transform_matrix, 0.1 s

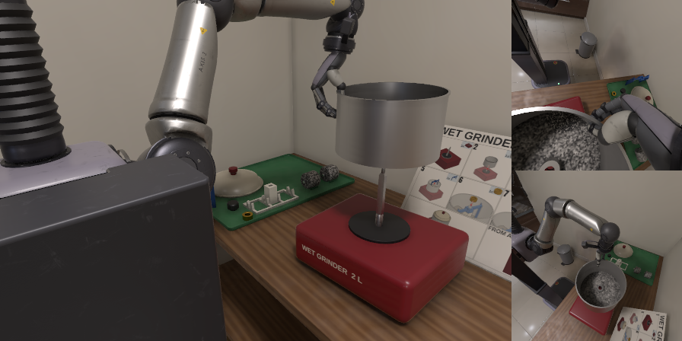R 114 -551 364, -48 -14 -86, 72 49 -48, 1, tips 13 38 101, 18 50 106, 6 53 108, -12 51 103. Base. Camera -396 -7 532, 78 -50 -38, -56 -83 -6
matrix: -0.493 0.724 -0.483 0.114 0.859 0.492 -0.140 -0.551 0.137 -0.484 -0.864 0.364; gripper: 0.001; thumb: 0.013 0.038 0.101; index: 0.018 0.050 0.106; middle: 0.006 0.053 0.108; ring: -0.012 0.051 0.103
base: 0.000 0.000 0.000

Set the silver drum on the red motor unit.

matrix: -0.487 0.703 -0.518 0.103 0.866 0.468 -0.177 -0.533 0.118 -0.535 -0.837 0.362; gripper: 0.000; thumb: 0.018 0.068 0.082; index: 0.016 0.023 0.093; middle: 0.004 0.034 0.098; ring: -0.010 0.042 0.100
